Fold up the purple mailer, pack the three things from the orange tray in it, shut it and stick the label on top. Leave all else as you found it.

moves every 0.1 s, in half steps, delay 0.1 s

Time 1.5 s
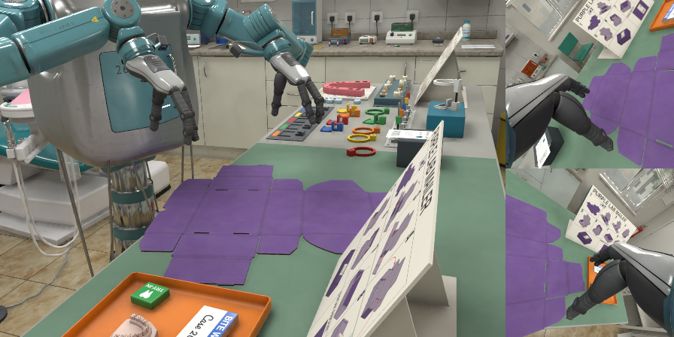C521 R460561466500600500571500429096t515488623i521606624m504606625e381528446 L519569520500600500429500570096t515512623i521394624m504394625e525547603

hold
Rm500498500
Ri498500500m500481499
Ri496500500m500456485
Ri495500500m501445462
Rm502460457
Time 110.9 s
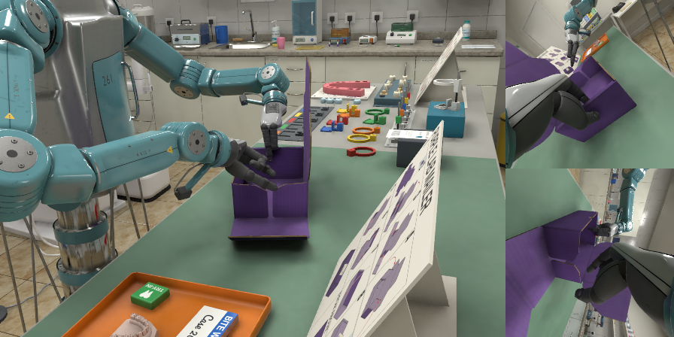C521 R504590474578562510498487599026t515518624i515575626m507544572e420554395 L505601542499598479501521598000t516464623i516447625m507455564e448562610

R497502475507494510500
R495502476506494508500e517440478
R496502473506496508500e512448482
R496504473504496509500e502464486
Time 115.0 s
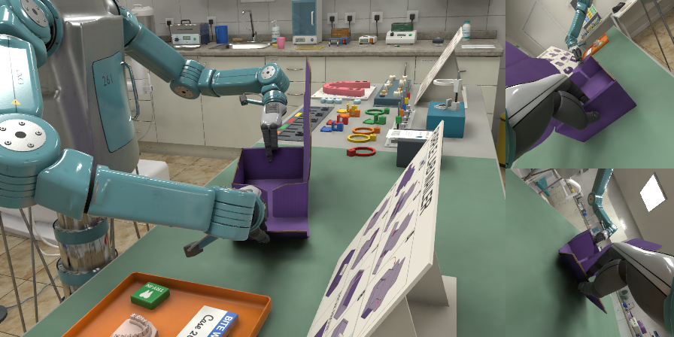C521 R500605451535584542492458590001t515533625i516554626m507544574e426548393 L505601542499598479501521598000t516464623i516447625m507455564e448562610

R504484527476508512500t501514495i502485494m500500498
R504486529476506512500t503525489i505476487m500500497
R503490522483506510500t504529486i506473484m500500497
Rm500500497
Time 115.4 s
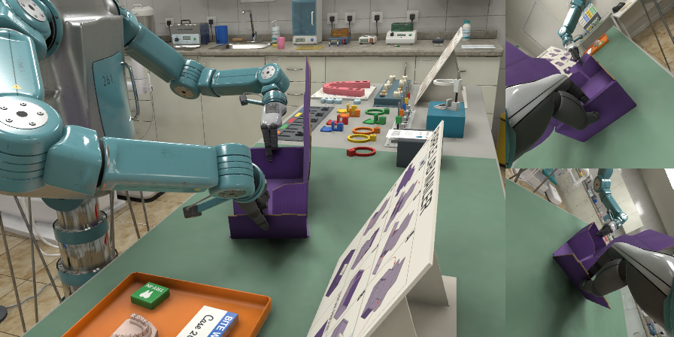C521 R501602456529592525500474597000t516536624i517549625m507544572e429542391 L505601542499598479501521598000t516464623i516447625m507455564e448562610

R501488509492502503500t503529486i506473484m500500497
R501470519485504503500m500500497
R503456535477506506500m500500497
R505450548473506510500
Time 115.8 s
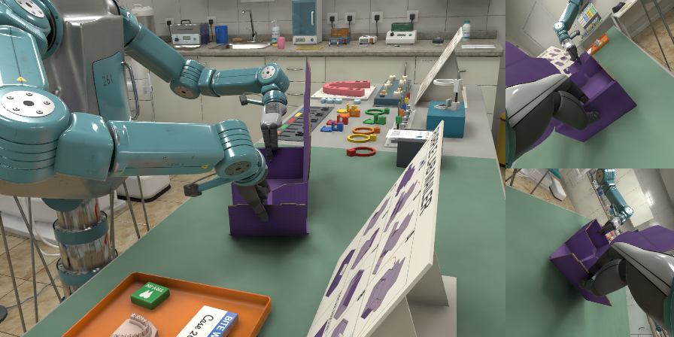C521 R501598458527595516504483598000t515537623i517549624m507544568e431539391 L505601542499598479501521598000t516465623i516447625m507455564e448562610

R506450564468508510500i506472484m500500497
R507452576465508510500
R507460583464508508500
R508470587466508507500t505526488i506471483m500501498e595486582
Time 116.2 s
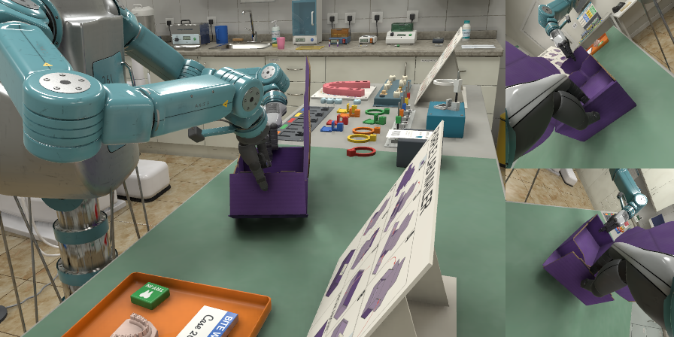C521 R501588470521597492509506599000t514538623i517549625m507544565e444535397 L505601542499598479501521598000t516465623i516447625m507455564e448562610

R508484590465508505500
R507496593463508507500
R504502571473506507500
R503504535488502504500
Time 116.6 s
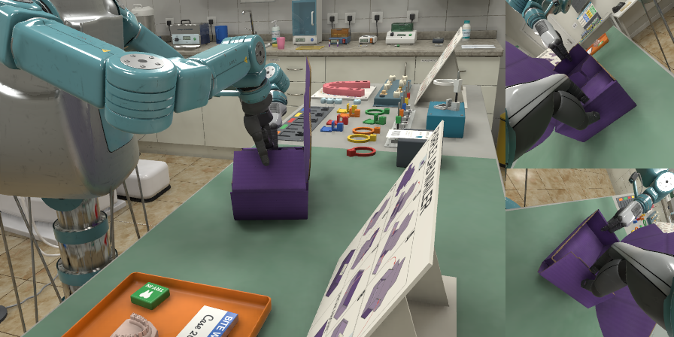C521 R502583488516592465514533593000t514538623i517549625m507545563e464533417 L505601542499598479501521598000t516465623i516447625m507455564e448562610

hold
hold
R500506500t504519492i504479489
R498506501t501506498i501493497
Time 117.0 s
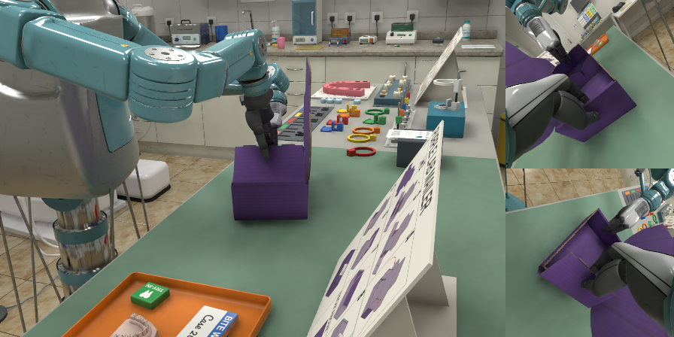C521 R503583492515590459515539591000t514539623i517549625m507545563e467532424 L505601542499598479501521598000t516464623i516447625m507455564e448562610

Rt500499500i500501500
R500502497504500502500t500499500i500501500
R501490484517498500500t501498500i500501500
R499476471530494498500t501498500i500502500
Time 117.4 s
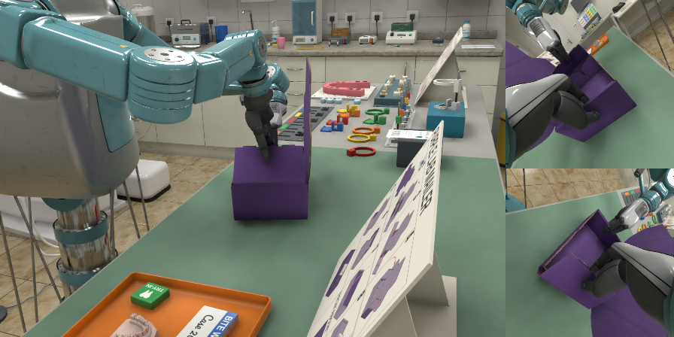C521 R502583492515591461515536592000t513536623i517552625m507545563e467532423 L505601542499598479501521598000t516464623i516447625m507455564e448562610

R497470465535492495500t501494500i499509499m500500502
R498472462537492493500t501487501i498515500m500499505
R499476457537492493500t502479501i499519501m500497506 L498512501
R497484448537492493500t502477500i499519501m500499506
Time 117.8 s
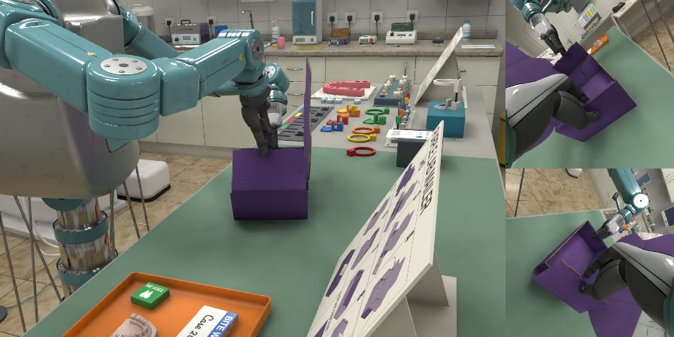C521 R502577485520597487510511599012t514526624i516563625m507544566e457533408 L505601542499598479501521598000t516464623i516447625m507455564e448562610

R495494437536490492500t501486500i500514500
R495502427534490489500t500495500m499501505
R496508422532490487500t499501501i500504500 Lt504474489i506529484m500500499
R497510419532490487500t500503500
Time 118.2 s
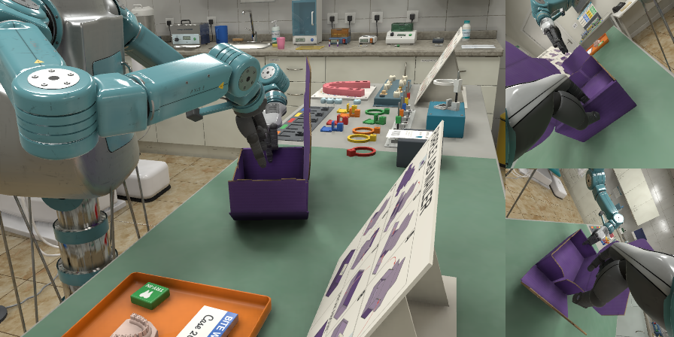C521 R501575472527595514503484599037t515509624i515580625m506543573e441534394 L505601542499598479501521598000t515464623i516447625m507455564e448562610

R498512418532488487500t500503500m500500501
R497516419532488487500
R497526426534488489500
R498538435534488489500e481528504
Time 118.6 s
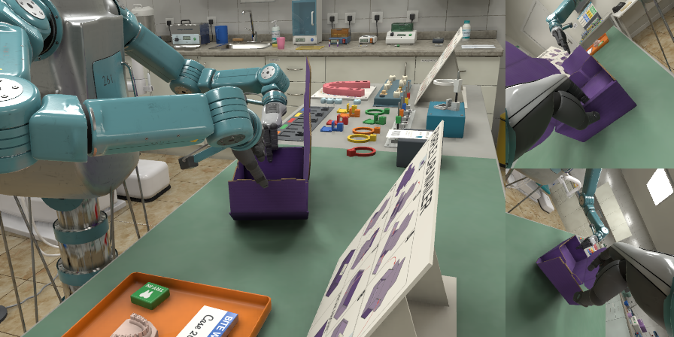C521 R500578455534586539493461592035t515512624i515581626m506543574e426535387 L505601542499598479501521598000t516465623i517447625m507455563e448562610

R500556448532486487500e498548518
R502566457532486487500e508570536
R500560468526488492500e516572543
R498546480518492494500e515554538
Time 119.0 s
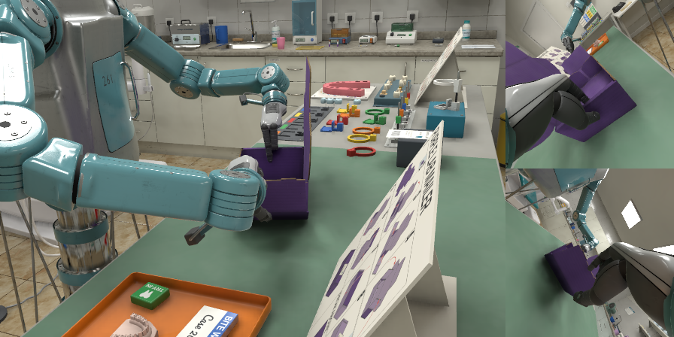C521 R500589445536570562481441578035t515512624i515581626m506543574e424545391 L505601542499598479501521598000t516465623i517447625m507455563e448562610

R500526493508494497500e512530524
R500510500502498499500
hold
hold
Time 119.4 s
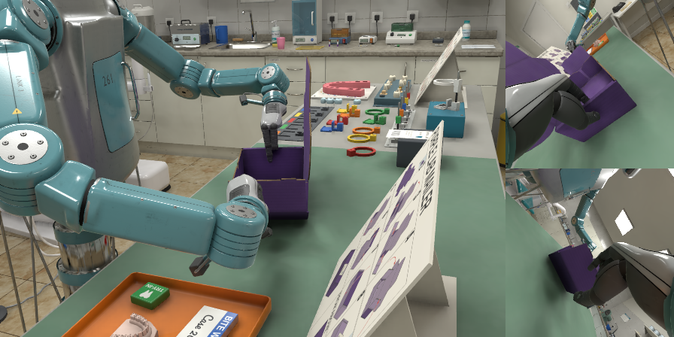C521 R500593443535565567477437574035t515512624i515581626m506543574e426553396 L505601542499598479501521598000t516465623i517447625m507455563e448562610

R503500500
hold
R502506523504498502500t500502500i500498500
R505518563509496506500t500508499i500492499m500500498e511536534
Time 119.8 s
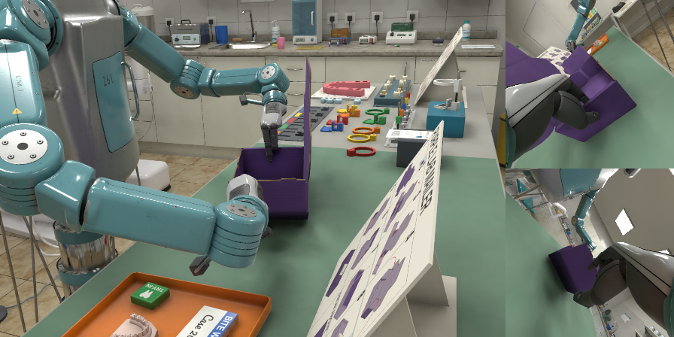C521 R500593444535566567477437574035t515512624i515581626m506543574e426553396 L505601542499598479501521598000t516465623i517447625m507455563e448562610

R508510590510496510500t500503500i500497500m501500500
R508484595504498517500t500499500i500502500m500500501
R508468595499500523500m500500501
R508470597498502526500i500504500
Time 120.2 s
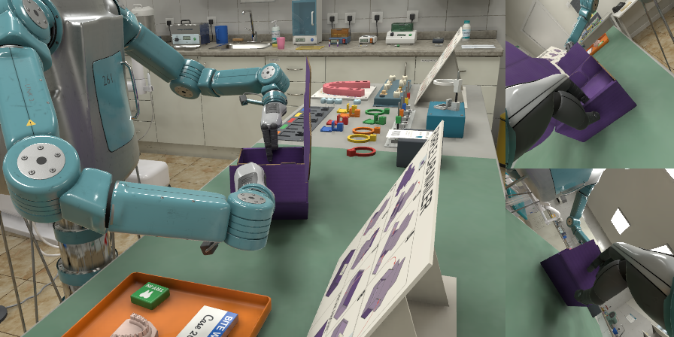C521 R501593462527565571482431570030t515515624i515578625m506543574e429558402 L505601542499598479501521598000t516465623i517447625m507455563e448562610

R510484601498502528500t500498500i500503500e529502516
R511498602494502529500i500503500e539502524
R509506582484504526500t500498500i500504500e537494521
R505510548474504518500e530478504
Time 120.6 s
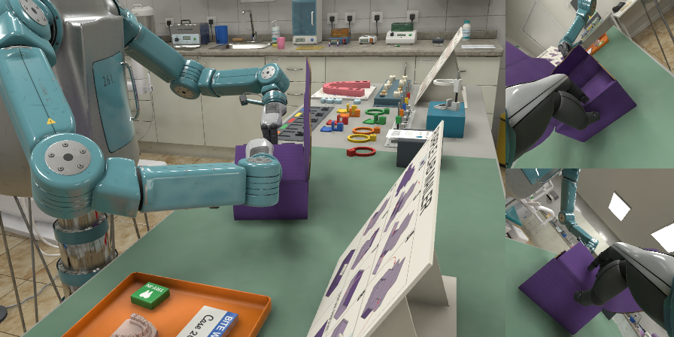C521 R502590483514573567497432574034t515513624i515581625m506543574e435559406 L505601542499598479501521598000t516465623i517447625m507455563e448562610

R502512520466504514500t500498500i500504500
R504514512463504514500
R505514514462502512500t500497500i500503500
R503518515462502512500t500498500
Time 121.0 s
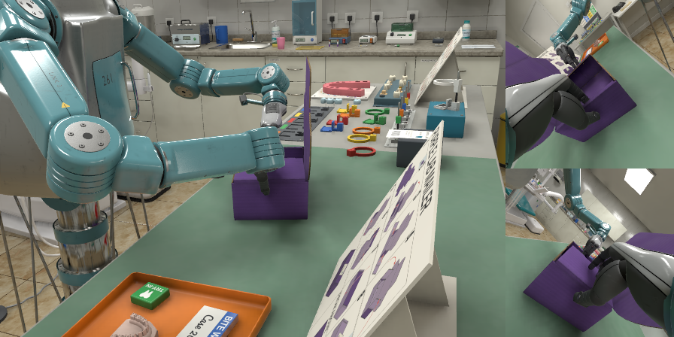C521 R502593488506588547506453588038t515511624i515585625m506543574e442553406 L505601542499598479501521598000t516465623i517447625m507455563e448562610

R503522515463500509500
R502524513463500507500
R501526512461500503500t500502500i500499500
R501528509460500502500t500508500i500492500m500500499
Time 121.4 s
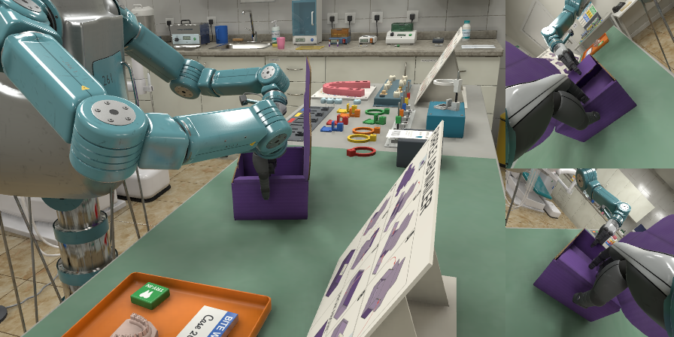C521 R503598490501598521508479597040t515510624i515587625m506543574e450547409 L505601542499598479501521598000t516465623i517447625m507455563e448562610

R502526506461500503500m500500497
R502526503461500503500t500507500i500493500
R501526502462500502500t500506500i500494500m500500498
R501526502464500501500t500506500i500495500m500500499
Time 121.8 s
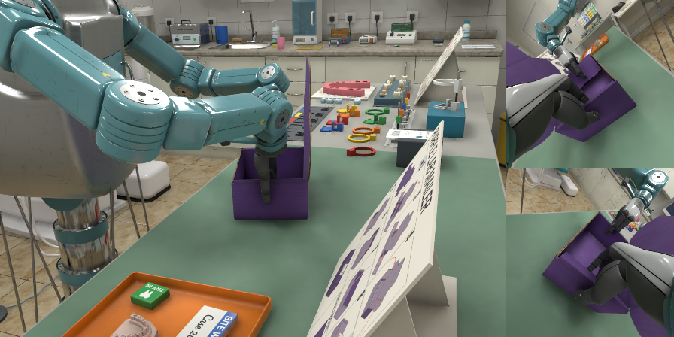C521 R503604490499600492508508599029t515517624i515579625m506543572e458543415 L505601542499598479501521598000t516465623i517447625m507455563e448562610

R500524500467500501500t501506499i501495499
R500520500474500501500t501508499i501494499m500500499e524488530
R500516497483500500500t501509499i501493500
R499514496491500501500t500509499i500493500m500500499
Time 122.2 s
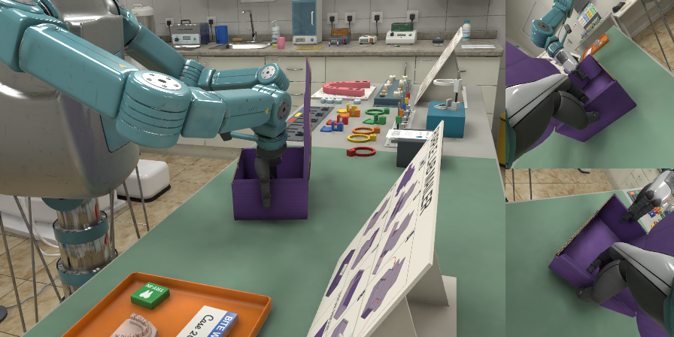C521 R503608489499596471508529595022t515522624i516573624m506543571e463541422 L505601542499598479501521598000t516465623i517447625m507455563e448562610

R499512496t500509499i500493499m500500499
R498512494t500509499i500493499
R499510491503500500500i501492498m500500499
R499510491t501508498i501491498
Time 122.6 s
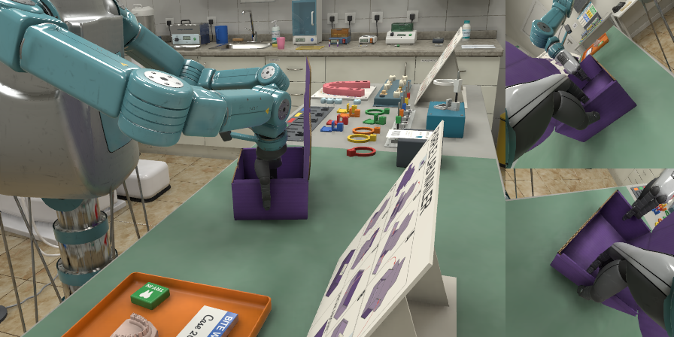C521 R503608488498595469509531595016t515526623i515571625m506543570e464540423 L505601542499598479501521598000t516465623i517447625m507455563e448562610

R500508493503500500500t501511498i501486497m500500499
R498506494t501511498i501486497m500500499
Rt501512498i502485497
R499504496t501514496i502484496m500500499
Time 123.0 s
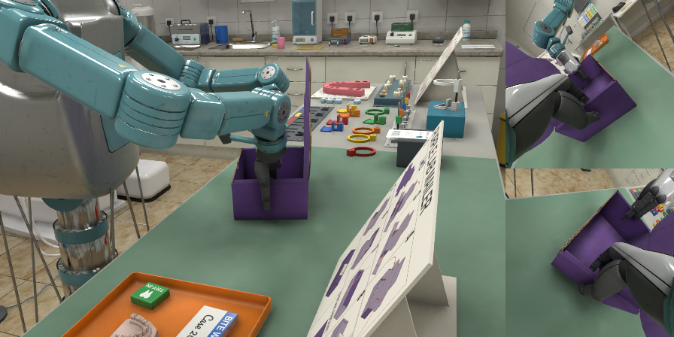C521 R502609487499596471509529595012t515529623i515568624m506544569e463541422 L505601542499598479501521598000t516465623i517447625m507455563e448562610

R500506493504500502500t502515496i503483496
R500506490510500500500t502516495i503482495m500500498
R500506490510500500500t502517495i502482495
Rt502519494i502483494
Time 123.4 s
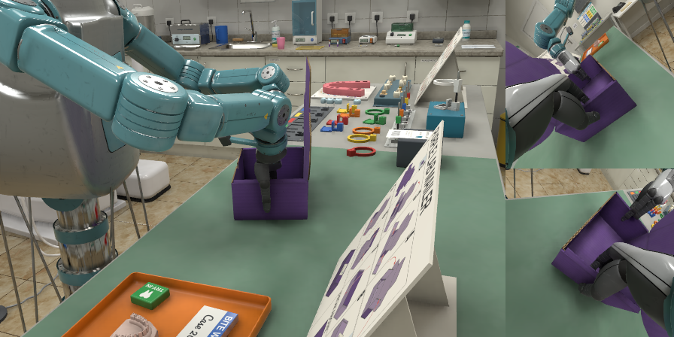C521 R502609487499597474508526596009t515531623i516564624m506545568e462541420 L505601542499598479501521598000t516464623i517446625m507455563e448562610

R500504493503500500500t502520494i502483494
R500504493t503522493i503482494
Rt503523492i503481493
Rt503524491i503480492m500499498
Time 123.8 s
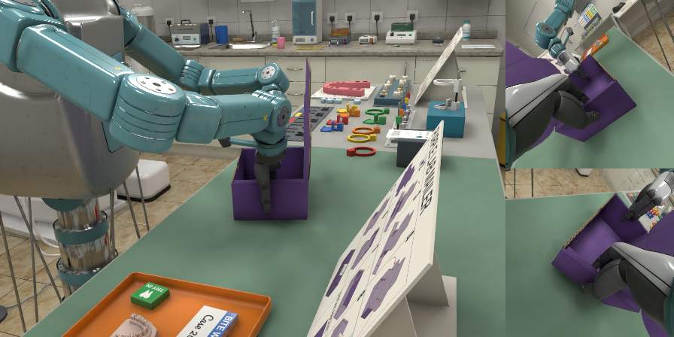C521 R502609486499597475508525596007t515532623i516563624m506546568e462541420 L505601542499598479501521598000t516464623i517446625m507455563e448562610

Rt503524491i503479492
hold
Rt503525490i504478491m500499498
Rt503526490i504478491
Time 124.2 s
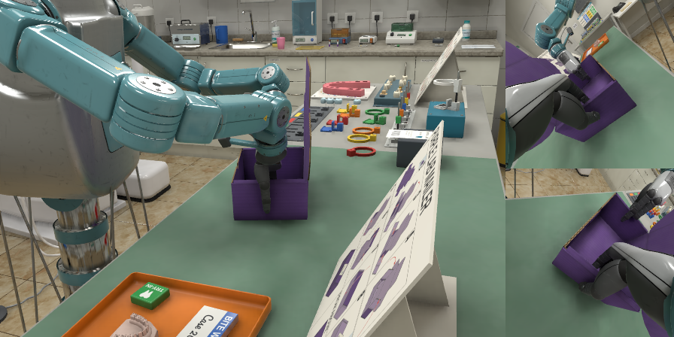C521 R502609486499597475508525596006t515533623i516561624m506546568e462541420 L505601542499598479501521598000t516464623i517446625m507455563e448562610

Rt504527489i504477490
hold
Rt504528488i502477489m500499498
Rt503529487i497479489
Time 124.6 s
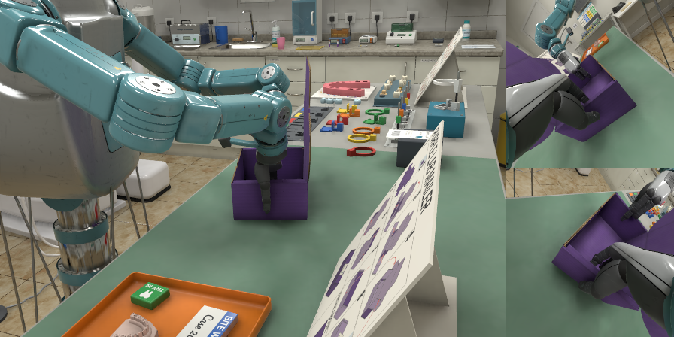C521 R503609486499597475508525596002t517534623i524557623m506546567e462541419 L505601542499598479501521598000t516464623i517446625m507455563e448562610

hold
R499506498500500500500t505530486i501478489m500499498
R502508499493500500500
R502510499487500502500
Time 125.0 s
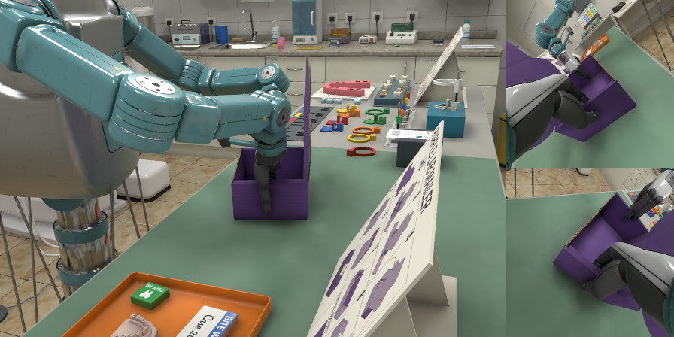C521 R502609486499596473508527596001t515535623i518557623m506547566e462541419 L505601542499598479501521598000t516464623i517446625m507455563e448562610

R503510500486500500500
R501508502490500500500
R501508502494500499500i502481490m500499498
hold
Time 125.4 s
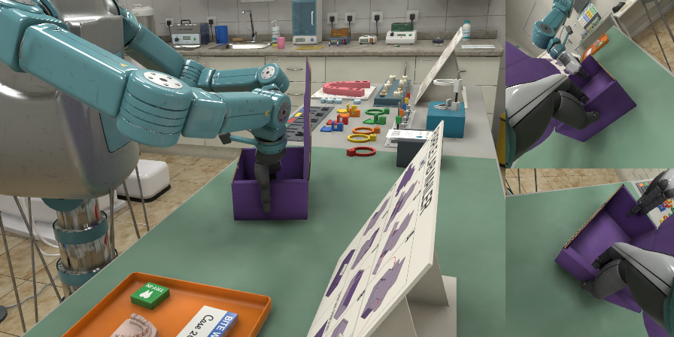C521 R502610485498594465508535593000t515537622i518556622m506546564e464540423 L505601542499598479501521598000t516464623i517446625m507455563e448562610

hold
Rt505527487i500480490
R498508501
Li506529483
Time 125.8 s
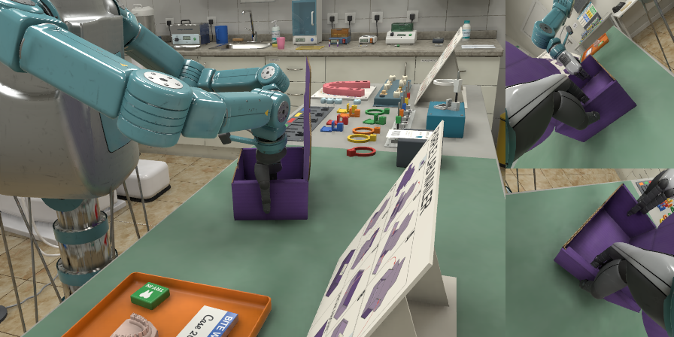C521 R502610485499594465509535593000t516537622i518556622m506545563e464540423 L505601542499598479501521598000t516464623i517446625m507455563e448562610

Rt504517493i502488495
R501506502501500502500t502503499i501497499
R500504500503500500500t502499500i502501500
R502502499507500500500t501499500i501502500
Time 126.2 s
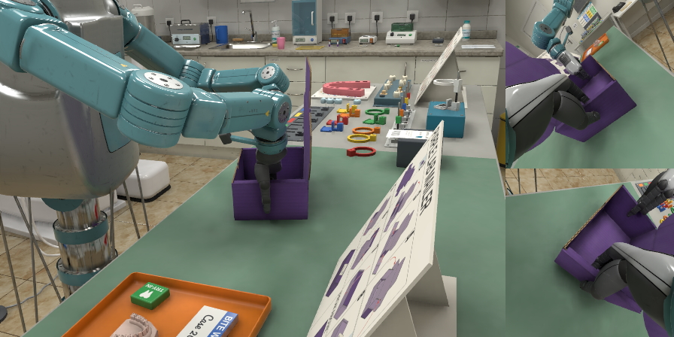C521 R502610485498594466508534594001t515535622i518556622m506545563e464541423 L505601542499598479501521598000t516464623i517447625m507455563e448562610

R502500499512500499500t501499500i501502501
R500500497514500500500t501499500i501502501
R500498500514500500500t501491501i500511502m500500502
R501496502512500499500t500487501i498514502m500497506
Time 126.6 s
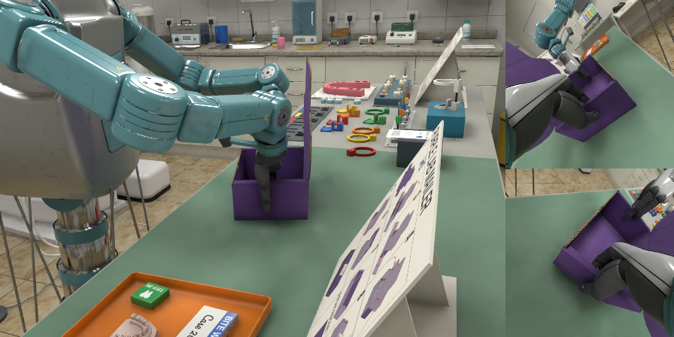C521 R502610486499596473508527596006t516531623i519559623m506546563e462542420 L505601542499598479501521598000t516464623i517447625m507455563e448562610

R502488506510502500500t499487501i497511501m500498507
R502474506512502499500t499494501i497505501m500499511
R501458504514500500500i498502500
R500450500513500501500t500501500i499501500m500500507
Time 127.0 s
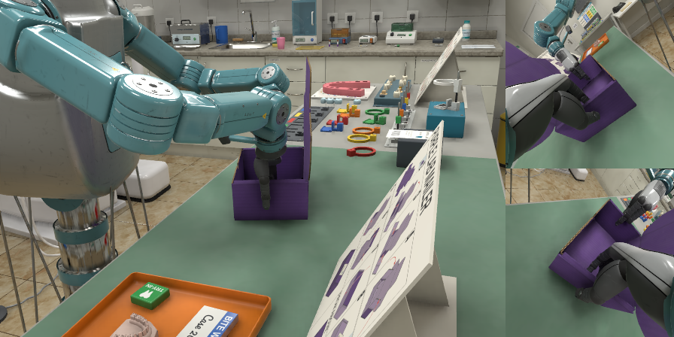C521 R503605487499598481509519598025t515518624i516573625m506544573e461541418 L505601542499598479501521598000t516464623i517447625m507455563e448562610

R500454497514500500500t500507500m500500501
R501472492524500500500t500506500i500501500m500500499
R501490487533500499500t500501500m500500498
R500500486536500499500t501509498i501488498m500500497
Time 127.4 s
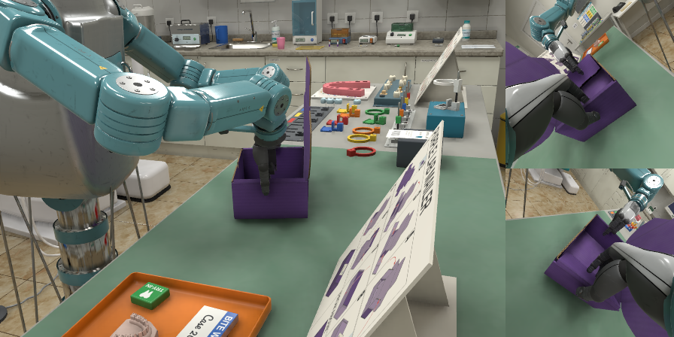C521 R502598487500600496509504600022t515522625i515575625m506544575e458540413 L505601542499598479501521598000t516464623i517447625m507455563e448562610

R500504486533500499500t502522494i503474494m500500497
R501506487530500498500t501516496i502482496m500500497e469518480
R500508490523500498500t501515496i501487497m500500497e476514487
R501504494512500499500t501513497i501491498m500500497 Lt504475489
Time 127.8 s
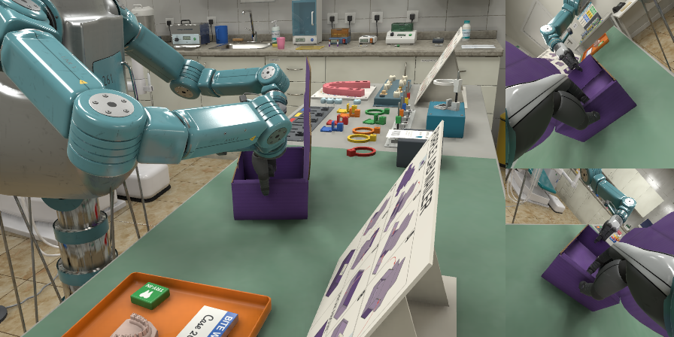C521 R502598485501598519508481598003t516534622i517560623m506544572e450544407 L505601542499598479501521598000t516464623i517447625m507455563e448562610

Rt501512497i501489497m500500497
Rt501512496i502486495m500500497
Rt501514495i502484494m500500497
Rt501515495i502483494
